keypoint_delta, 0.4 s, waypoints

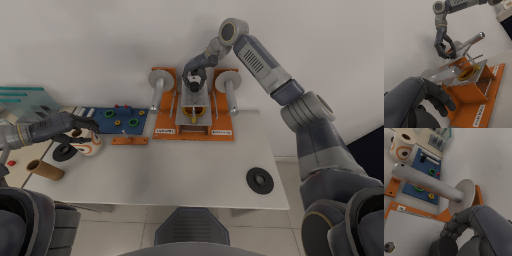R 10 386 493, 0 100 0, -93 0 38, 31, tips 13 23 124, 24 69 125, 6 70 126, -11 43 56, -22 42 51. L -338 409 263, 37 88 29, -69 47 -55, 28, tips 15 -25 125, 24 -69 126, 6 -68 125, -10 -41 66, -22 -39 59. Base. Head 0 54. Camera 671, 0 81 58, 100 0 0

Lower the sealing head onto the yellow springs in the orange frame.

R501506498483501506511500498t504532489i497484495m499481492r500500500l501499500 L500500500500500499500500499t499500500r500500500l500500500 B500500500
